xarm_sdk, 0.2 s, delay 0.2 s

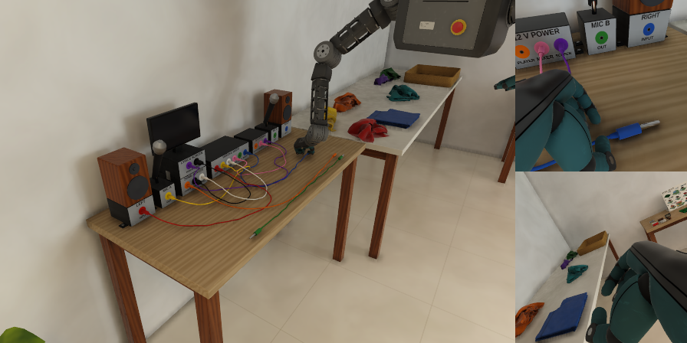R 345 -98 369, 8 89 -44, 99 -2 15, 9, tips 18 30 106, 18 64 108, 7 43 75, -10 40 66. L -182 478 16, 46 13 -88, 26 -97 0, 9, tips 17 -30 106, 18 -64 108, 6 -44 75, -10 -40 66. Base. Camera -1373 -566 726, 57 68 -46, 76 -65 -1
right.set_servo_cartesian([344.6, -98.4, 368.7, 160.9, -62.2, 106.0])
right.set_gripper_position(76)
right.move_thumb(17.8, 29.8, 106.1)
right.move_index(17.6, 63.8, 107.7)
right.move_middle(6.6, 43.0, 74.5)
right.move_ring(-10.0, 40.2, 66.1)
left.set_servo_cartesian([-182.0, 477.7, 15.6, -179.8, -28.7, 14.7])
left.set_gripper_position(77)
left.move_thumb(17.4, -30.2, 106.2)
left.move_index(17.6, -64.1, 107.6)
left.move_middle(6.2, -43.7, 74.5)
left.move_ring(-10.1, -40.3, 65.9)
base.move(0.0, 0.0, 0.0)

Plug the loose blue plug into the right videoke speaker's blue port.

right.set_servo_cartesian([344.7, -98.4, 368.8, 160.9, -62.1, 106.0])
right.set_gripper_position(80)
right.move_thumb(17.9, 29.9, 106.1)
right.move_index(17.0, 64.0, 107.7)
right.move_middle(6.6, 43.1, 74.7)
right.move_ring(-10.1, 40.2, 66.2)
left.set_servo_cartesian([-169.5, 480.7, -6.5, -179.7, -28.1, 14.6])
left.set_gripper_position(0)
left.move_thumb(17.4, -35.2, 106.2)
left.move_index(19.0, -55.5, 107.9)
left.move_middle(6.2, -43.2, 74.0)
left.move_ring(-10.2, -40.0, 65.3)
base.move(-0.1, 0.0, 0.0)
